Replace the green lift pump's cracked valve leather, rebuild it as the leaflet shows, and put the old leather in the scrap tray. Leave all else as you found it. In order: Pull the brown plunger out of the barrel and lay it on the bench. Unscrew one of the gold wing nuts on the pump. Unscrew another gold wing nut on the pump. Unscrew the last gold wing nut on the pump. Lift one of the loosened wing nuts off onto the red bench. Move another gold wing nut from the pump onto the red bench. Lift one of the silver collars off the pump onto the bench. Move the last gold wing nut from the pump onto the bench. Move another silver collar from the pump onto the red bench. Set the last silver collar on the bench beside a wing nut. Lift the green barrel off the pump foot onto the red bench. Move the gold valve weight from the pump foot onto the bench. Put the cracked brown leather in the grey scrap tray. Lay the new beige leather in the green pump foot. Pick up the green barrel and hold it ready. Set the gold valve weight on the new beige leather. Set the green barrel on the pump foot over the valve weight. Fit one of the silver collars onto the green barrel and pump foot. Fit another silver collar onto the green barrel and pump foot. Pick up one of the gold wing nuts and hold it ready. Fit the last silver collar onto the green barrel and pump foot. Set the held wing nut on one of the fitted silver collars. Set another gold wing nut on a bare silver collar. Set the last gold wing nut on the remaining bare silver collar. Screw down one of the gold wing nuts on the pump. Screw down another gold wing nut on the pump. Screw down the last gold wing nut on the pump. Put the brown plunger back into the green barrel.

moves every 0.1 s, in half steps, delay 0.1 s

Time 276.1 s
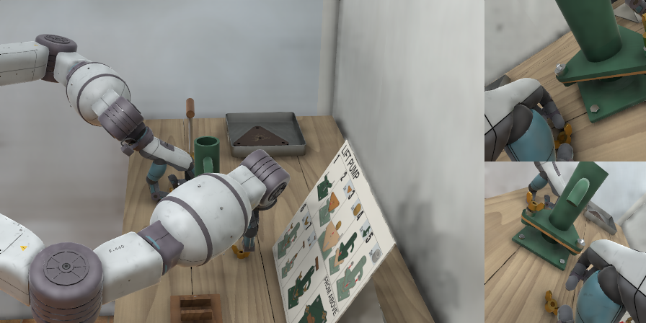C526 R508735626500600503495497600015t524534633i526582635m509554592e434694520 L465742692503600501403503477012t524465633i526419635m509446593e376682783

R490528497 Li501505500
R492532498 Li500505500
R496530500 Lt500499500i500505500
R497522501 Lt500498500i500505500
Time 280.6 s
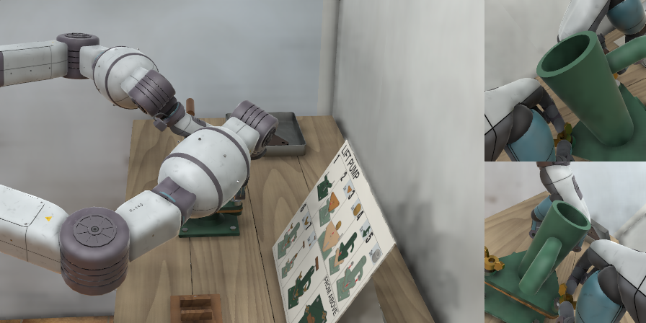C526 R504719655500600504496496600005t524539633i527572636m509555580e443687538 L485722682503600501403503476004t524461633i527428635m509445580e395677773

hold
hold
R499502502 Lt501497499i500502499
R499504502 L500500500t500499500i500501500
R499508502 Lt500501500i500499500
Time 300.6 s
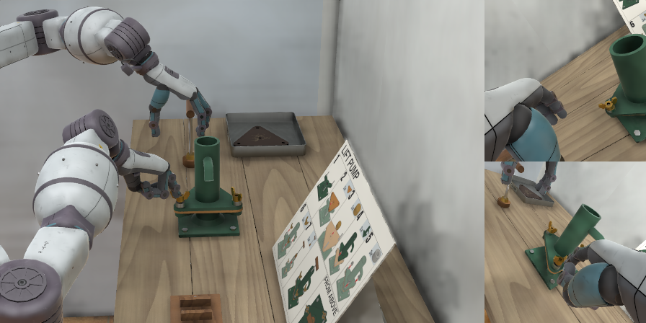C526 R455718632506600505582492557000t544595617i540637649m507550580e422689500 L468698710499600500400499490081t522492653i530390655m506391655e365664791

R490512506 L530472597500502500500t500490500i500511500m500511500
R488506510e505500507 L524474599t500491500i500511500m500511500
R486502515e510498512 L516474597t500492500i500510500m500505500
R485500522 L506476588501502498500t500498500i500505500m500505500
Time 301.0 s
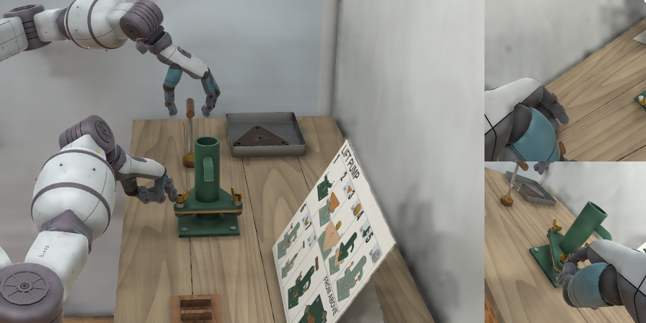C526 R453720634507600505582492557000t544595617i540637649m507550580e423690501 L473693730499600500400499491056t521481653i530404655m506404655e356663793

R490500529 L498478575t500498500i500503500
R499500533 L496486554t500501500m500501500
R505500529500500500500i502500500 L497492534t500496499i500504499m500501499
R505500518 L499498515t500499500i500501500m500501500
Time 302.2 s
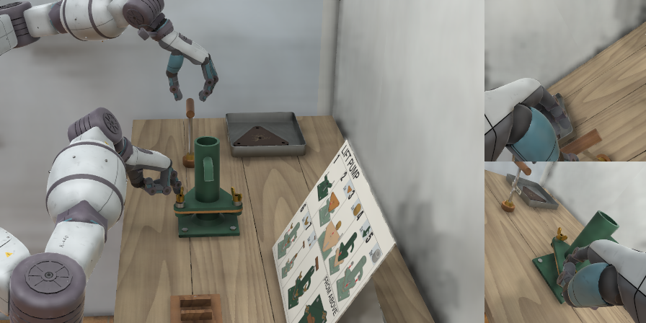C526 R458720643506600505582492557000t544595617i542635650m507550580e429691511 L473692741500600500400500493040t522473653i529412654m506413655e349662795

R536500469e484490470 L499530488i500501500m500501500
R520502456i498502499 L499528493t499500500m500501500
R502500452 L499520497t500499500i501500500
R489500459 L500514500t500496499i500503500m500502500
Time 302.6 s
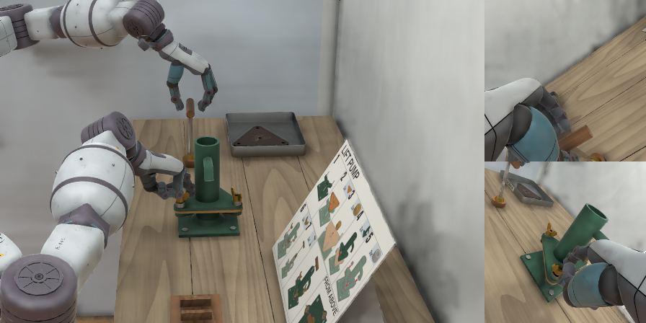C526 R463720635507600505582492557000t544595617i542640648m507550580e425690504 L473698740500600501400500493036t521471653i530413654m506415655e349664795

R489500477i498499501 L500506500t500499500i500501500m499500500
hold
Ri499497502 Lm500499500
Ri500495502
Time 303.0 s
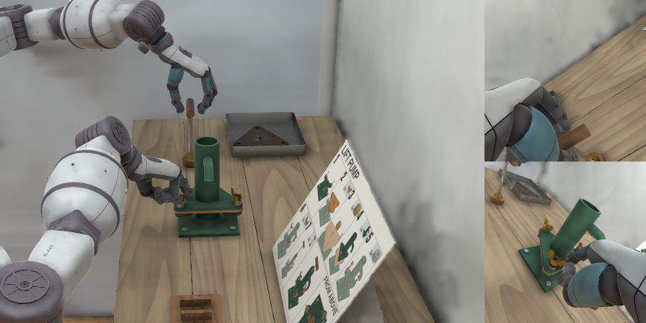C526 R462720632507600505582491556000t544595617i539640648m507550580e423690501 L473698740500600500400500493034t521470653i530415654m505415655e349664795

R492500498i500494502 L500500500498502499500t500497500i500502500m500503500
R475500492 L500498500498508499500t500494500i500504500m500505500
R459502493i501495502 L499498502498510499500i500504500m500505500
R452502507 Lt500495500i500504500m500505500
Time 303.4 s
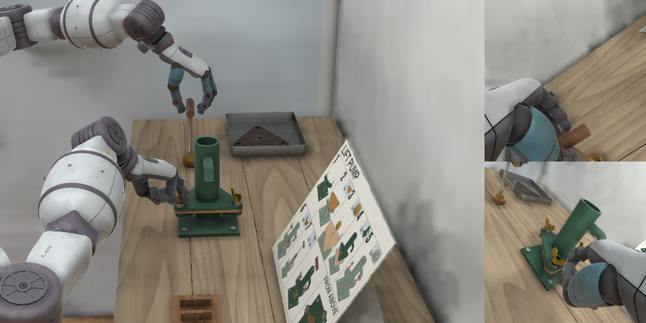C526 R458720631507600505582491556000t544595617i539636649m507550580e422690499 L473698740500600500400500497026t522465653i530418654m506419655e348664795

R461500525e516502521 Lt500501500i500504500m500505500
R475500541i502498501e530502539 L502502501i500504500m500505500
R495500547e533504546 Lt500502500i500504500m500505500e500494500
R515502546i503501500e531506546 Li500505500m500505500
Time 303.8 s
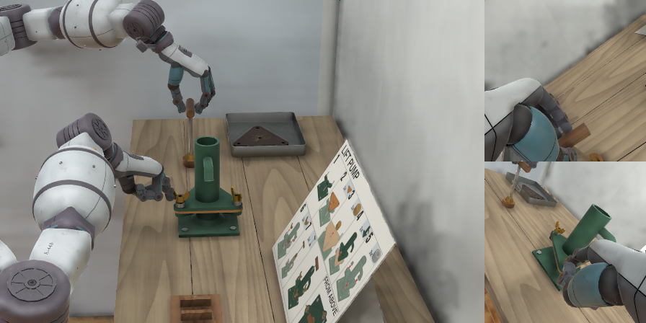C526 R452720638507600505582492556000t544595617i539632651m507550580e426691506 L473699740500600499400500498022t521466653i530423654m506425655e348664795

R531500536i502501499e522502536 Li500505500m500505500
R542500519e512498517 Li500505500m500500499
R546500498 L500498500t500496499i500501499m500501499
R542500478i500506498 L500492500t500489498i500503499m500503499
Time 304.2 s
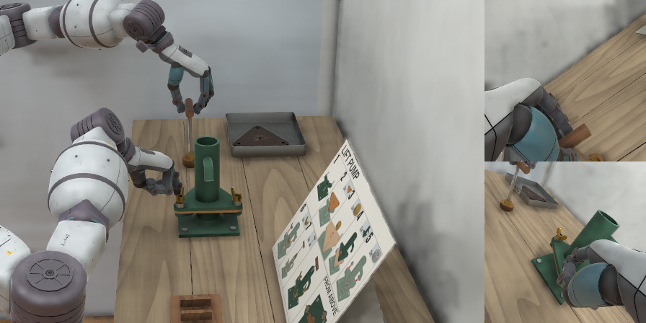C526 R459720643506600505582492557000t544595617i542630651m507550580e429691510 L473698740500600499400500498020t521467654i530426655m506427654e348663796

R532500462i499506498 L501480498t501484496i500507497m500506498
R512500453i498506498 L502464492t501482495i500510496m500507497
R493500452i497504499 L503452481i500511496
R474500458 L504442464m501508497
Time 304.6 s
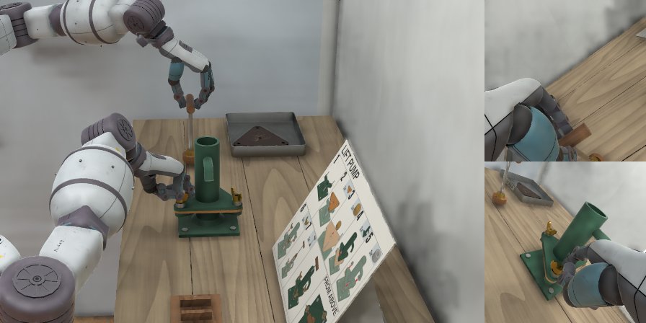C526 R463720635507600505582492557000t544595617i542640648m507550580e424690503 L473692738501600499400501498017t522464653i530426654m505427655e350662795

R459500475i498499501e480494472 L510438449
R453502497 L512434435502498501500
R457502514i499495502 L514436427
R466502532i500495502 L514434422500498500500e573478474
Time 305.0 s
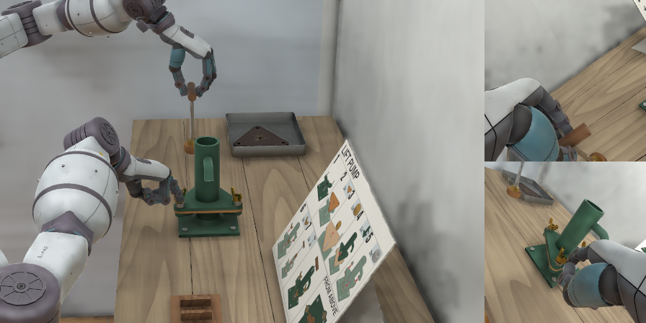C526 R454721633507600505582491556000t544595617i538639649m507550580e422690500 L476678724500600500400500497016t522464653i530426654m506428655e362660792

R481500542i501495501 L515434420500498500500e571476473
R501500547 L512434421e574472468
R521500544i503499500 L514436422e573472465
R537500529i503501500 L514436422500498500500e573470460
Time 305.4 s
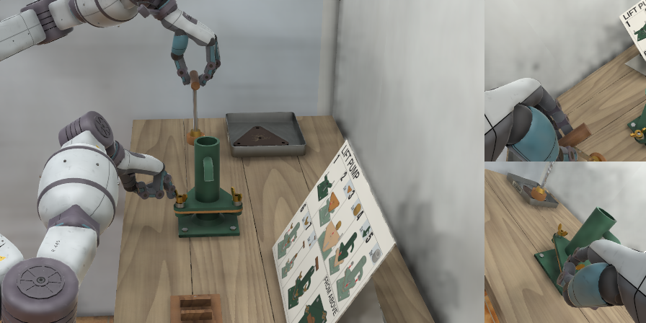C526 R454721641507600505582492556000t544595617i538632651m507550580e428692509 L478666709500600500400500496016t522464653i530426654m506428655e377654785

R547500510 L515434420e573464456
R546500487i501504499 L513434419500498500500
R537500469i500504498 L513438419
R521498457i499504498 L514438418500498500500
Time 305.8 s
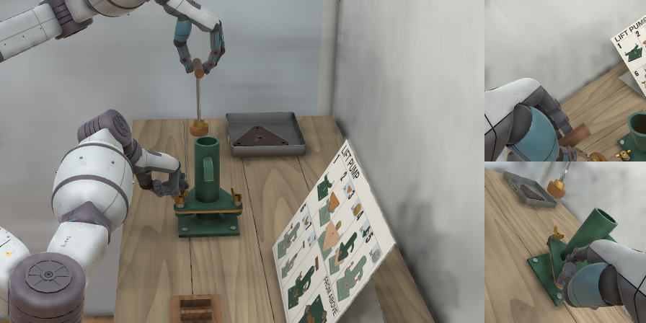C526 R462721641506600505582492557000t544595617i542635650m507550580e428691509 L481653693500600499400500495016t522464653i530426654m506428655e392647775

R503500453i498503499e469490454 L515442416
R482500455e470490456 L514450413500498500500
R467500468e477494466 L512458412e558460437
R457500488i498497501 L513472415e553464437
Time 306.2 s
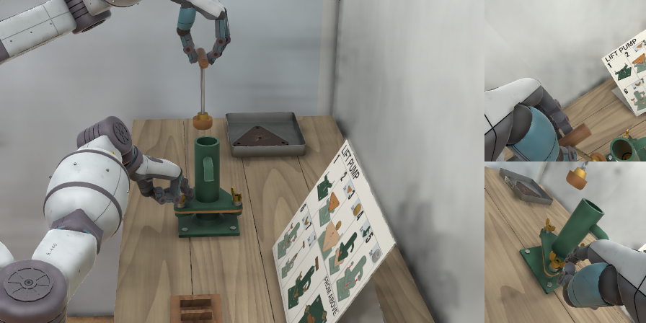C526 R459721632507600505582491557000t544595617i540640648m507550580e422690500 L484642673500600499400500493016t522464653i530426654m506428655e405639763

R457500506i499496502 L512480426501498498500
R467500517i499495502 L510494445
R477500524i501495502 L505504467
R485500526 L503508486
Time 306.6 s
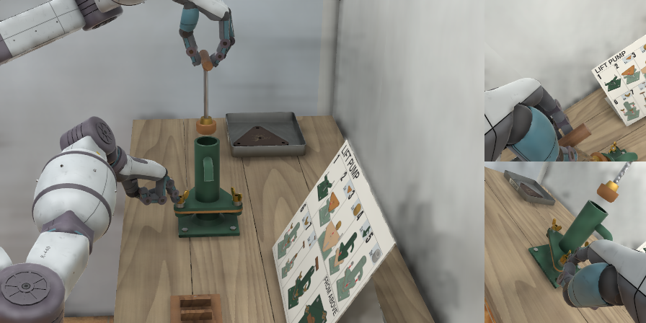C526 R453721635507600505583491556000t544595617i537636650m507550580e424691502 L486642662500600500400500492016t522464653i530426654m506428655e413636754

R492500525i503497501 L501508498
R497500523
R501500521i504501499
R505500518i505503499
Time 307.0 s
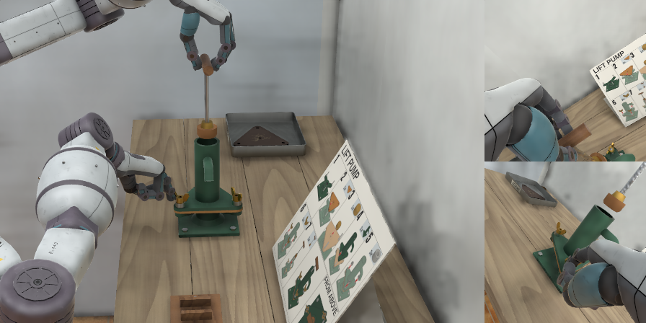C526 R453721638507600505583491556000t544595617i538631651m507550580e426692506 L487642662500600499400500492016t522464653i530426654m506428655e413637754

R506500514i505505498
Lt502483496i499510497m500509496
Ri504507498
Ri504508497
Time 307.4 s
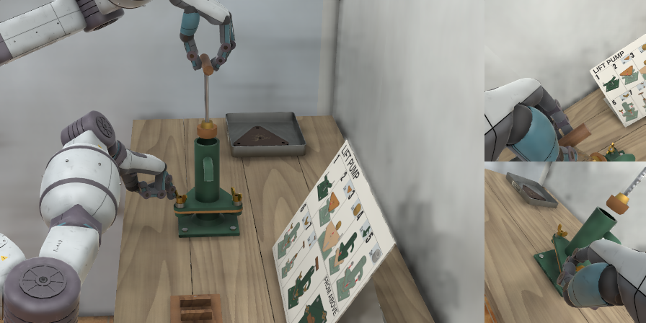C526 R453721640507600505583492556000t544595617i540629652m507550580e427692508 L486642662500600499400500492016t522464653i529426654m506428655e413637754

Ri504509497
hold
R504500506i504511496
R508500511
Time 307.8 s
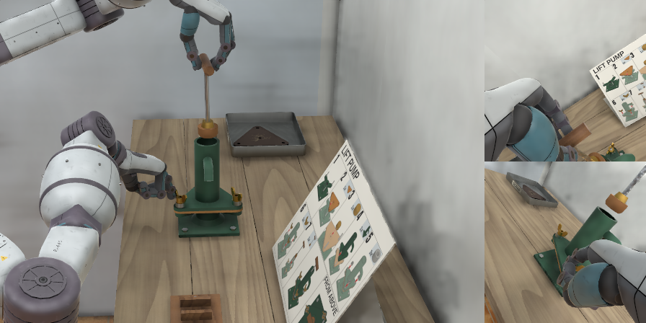C526 R453721640507600505583492556000t544595617i540631652m507550580e427692508 L486642662500600499400500492016t522464654i529426654m505429655e413637754

R511500514i503511495
R510500512
Ri504514495 Lt500483495
Ri504515494
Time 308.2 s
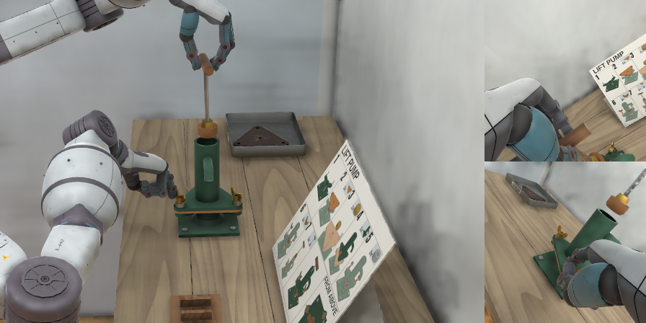C526 R454721641507600505582491556000t544595617i539628652m507550580e428693509 L486642662500600499400500492016t522464653i529426654m505429655e413637754

Ri505516494
Ri505517493
Ri505518493
R503500504i505519492
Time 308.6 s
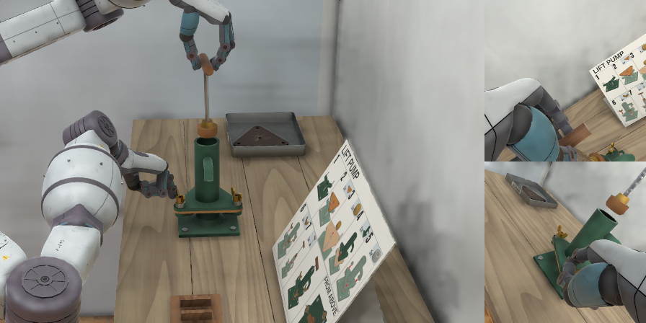C526 R454721641507600505582491556000t544595617i539628652m507550580e428693509 L486642662500600499400500492016t522464653i529426654m505428655e413637754

R498498499i505520491
R494494495i505521491
R491484491i505521490
R491472487e497478487
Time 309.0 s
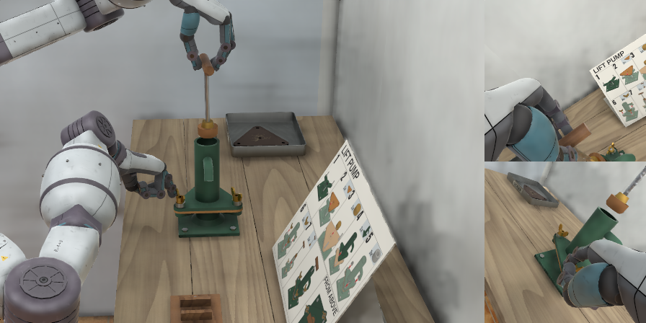C526 R452720639506600505582492556000t544595617i543639648m507550580e427692507 L487642663500600499400500492016t522464653i529426654m505428655e413637754

R494458481e497470483
R497444470500502500500i500512494e494462477
R498440454499504502500i497495503e486458466
R497438438498506504500i496488506
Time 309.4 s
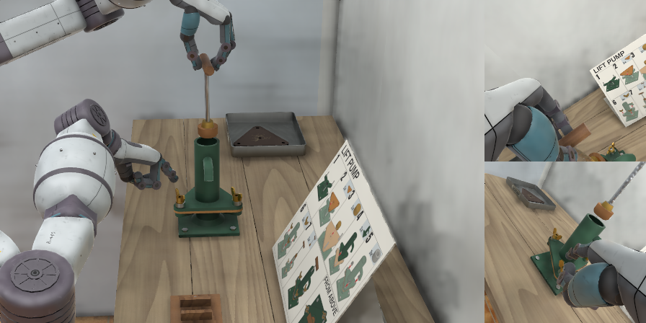C526 R451710633506600504583492556000t544595617i544652642m507550580e426685502 L487642663500600499400500492016t522464653i529426654m505428655e413637754

R497440425497506505500i497485507 Lt499483495m501508496
R497438420496506507500i498490504
R499442421496506507500
R498446428495506506500e461456452
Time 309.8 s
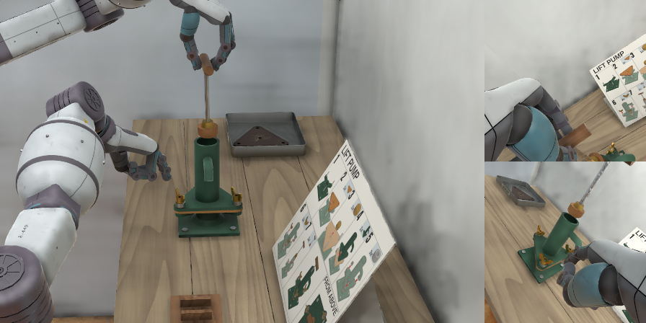C526 R451698617502600503585497552000t544595617i540637649m507550580e417676490 L487642662500600499400500492016t522464653i529427654m506428655e413637754

R499456439496506504500e466462461
R500468455496504503500
R500482473498502504500
R499490488
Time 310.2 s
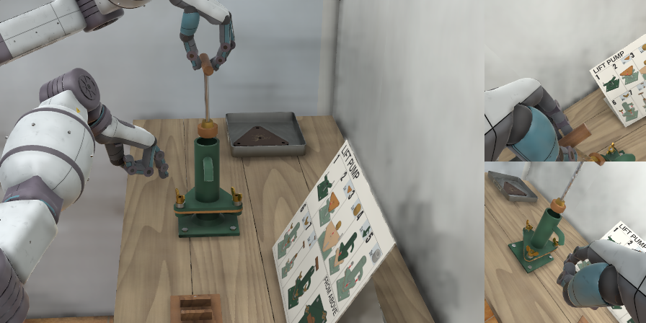C526 R450690607500600501587500549000t544595617i540636649m507550580e411671484 L486642662500600499400500492016t522464653i529427654m506428655e413637754

L500498500
R500500500
hold
L498498499
L498500499
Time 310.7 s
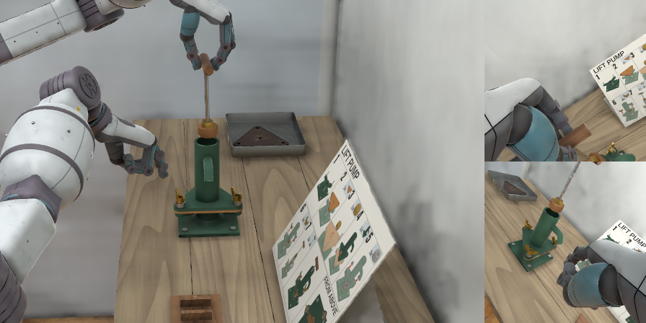C526 R450690607499600500587500549000t544595617i540636649m507550580e411671484 L486642662500600499400500492016t522464653i529427654m506428655e413637754

L498502499
L498506499
L496510498
L498514499
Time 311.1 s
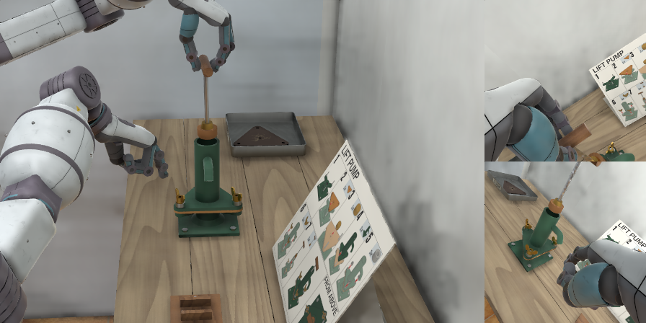C526 R450690607499600500587500549000t544595617i540636649m507550580e411671484 L486644662500600499400500492016t522464653i529427654m506428655e413637754

L498516499
L500516500
L500514500
L500510500
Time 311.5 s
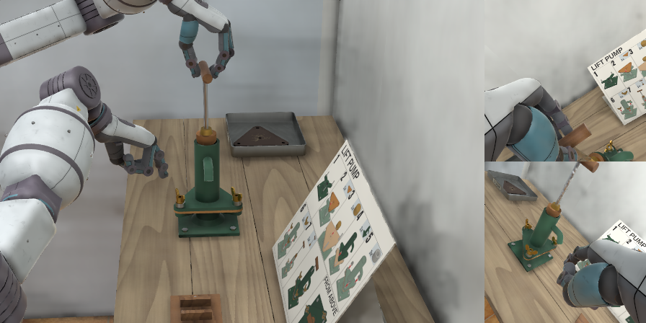C526 R450690607499600500587500549000t544595617i540636649m507550580e411671484 L486647662500600499400500492016t522464653i529427654m506428654e413639755

hold
hold
hold
hold
L500502500
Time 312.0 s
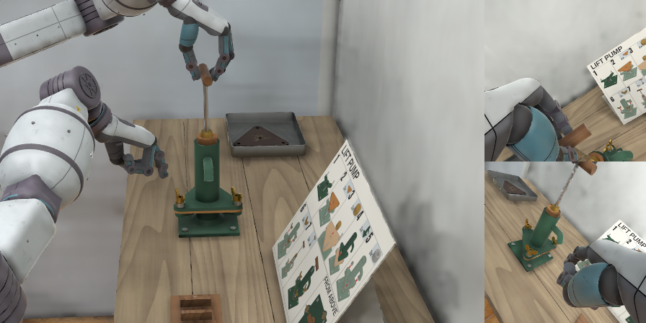C526 R450690607499600500587500549000t544595617i540636649m507550580e411671484 L486648662500600499400500492016t522464653i529427654m506428654e413640755

L500508500
L500516500e496500504
L498522499
L498532499
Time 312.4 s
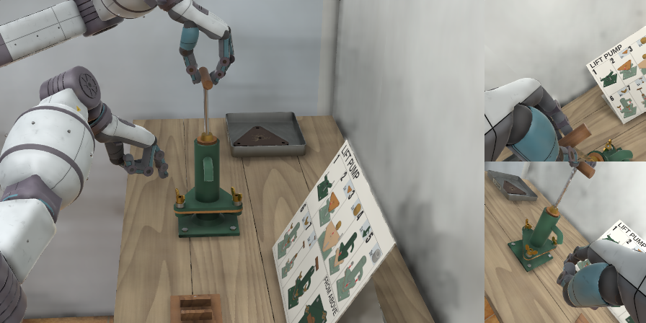C526 R450690607499600500587500549000t544595617i540636649m507550580e411671484 L486651662500600499400500492016t522464653i529427654m506428654e412641756

L501542498
L503552499
L503556499
L501560498
